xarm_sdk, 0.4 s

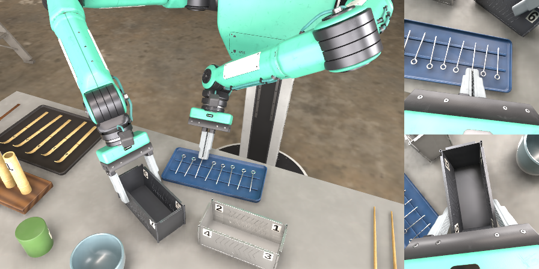R 660 -170 55, 22 42 -88, 87 -48 -1, 78. L 473 -82 23, 65 4 -76, 5 -100 0, 2. Camera 1092 133 646, -72 -26 -64, -34 94 1
right.set_servo_cartesian([660.3, -170.2, 55.1, -179.3, -28.3, 60.7])
right.set_gripper_position(602)
left.set_servo_cartesian([472.6, -81.9, 22.9, -179.8, -40.5, 3.0])
left.set_gripper_position(15)

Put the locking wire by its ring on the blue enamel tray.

right.set_servo_cartesian([660.3, -170.4, 55.0, -179.3, -28.3, 60.7])
right.set_gripper_position(556)
left.set_servo_cartesian([471.9, -81.2, 19.0, -179.7, -40.5, 2.8])
left.set_gripper_position(0)
